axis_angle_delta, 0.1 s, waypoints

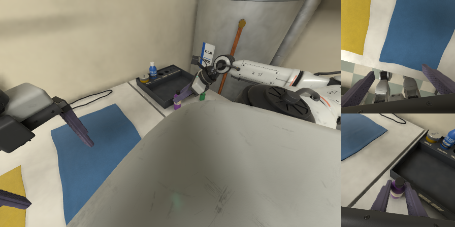R 310 -539 74, 64 7 -76, 11 -99 0, 35. L 367 -64 201, 0 0 -100, 0 -100 0, 128. Base. Head -63 45. Camera 107 -72 476, 32 -62 -71, -89 -46 0

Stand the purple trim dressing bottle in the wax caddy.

right position: 0.0 0.0 0.0; rotation: 0.79 0.62 0.02 0.5; gripper: 0.0
base: 0.0 0.0 0.0
head: 0.4 -0.1
